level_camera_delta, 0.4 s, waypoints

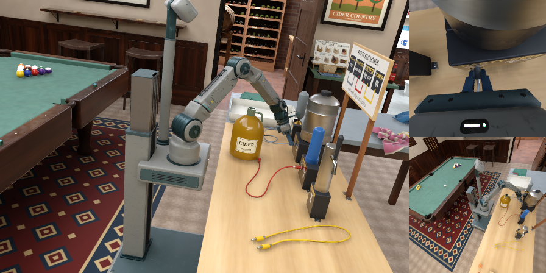R 562 736 1786, 48 87 -9, -18 0 -98, 15. Base. Camera 797, 4 39 92, 99 -11 0

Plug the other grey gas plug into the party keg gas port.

R500501500500500500513 B500500500
